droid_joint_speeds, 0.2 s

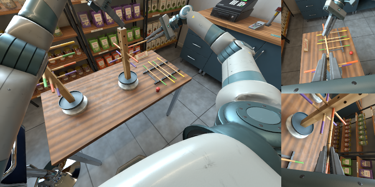R joints 69 63 -54 72 -63 67 -113, 745 -447 1074, 48 65 -58, 70 11 71, 9. L joints 92 -13 -47 45 -100 86 -29, 718 -256 1211, 6 -64 -77, -100 -10 0, 9. Torso joints 703. Base. Camera 122 -40 1422, 54 -30 -79, -49 -87 0

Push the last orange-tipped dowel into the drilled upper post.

[0.00, 0.00, -0.04, 0.27, -0.10, -0.14, 0.22, 0.93, 0.00, 0.00, 0.00, 0.00, 0.00, 0.00, 0.00, 1.00, 0.000, 0.000, 0.000, 0.00]
